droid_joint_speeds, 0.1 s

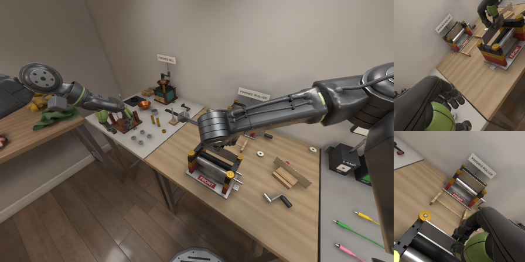R joints 112 17 -108 116 70 -93 127, 447 -48 164, 7 0 -100, 88 -48 6, 0, tips 15 39 124, 24 52 125, 6 52 125, -10 43 56, -22 41 51. L joints 107 75 -92 104 111 -68 -21, 451 307 232, -1 0 -100, -64 77 0, 30, tips 15 -24 125, 21 -69 126, 4 -69 126, -13 -69 122, -27 -71 109. Torso joints 435. Base. Camera 106 9 551, 74 6 -67, 8 -100 0

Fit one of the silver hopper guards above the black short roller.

[-0.02, -0.02, -0.01, 0.01, -0.02, 0.00, 0.03, 0.99, 0.000, 0.000, 0.000, 0.000, 0.000, 0.000, 0.000, 0.000, 0.000, 0.000, 0.000, 0.000, 0.000, 0.000, 0.000, 0.00, 0.00, 0.00, 0.00, 0.00, 0.00, 0.00, 0.69, 0.000, 0.000, 0.000, 0.000, 0.000, 0.000, 0.000, 0.000, 0.000, 0.000, 0.000, 0.000, 0.000, 0.000, 0.000, 0.000, 0.000, 0.000, 0.00]
